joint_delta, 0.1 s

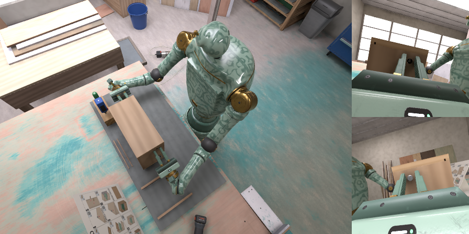R joints 39 11 5 69 160 -114 -39, 539 -163 255, 1 90 43, 100 -1 -1, 25. L joints 42 6 18 66 160 -129 -26, 539 187 255, 0 -90 43, -100 0 0, 22. Torso joints 312. Base. Camera 647 444 1183, -28 -35 -89, -83 56 4

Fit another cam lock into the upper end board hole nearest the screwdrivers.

R499500499504497502500503 L499499499502497501500500 B500500500
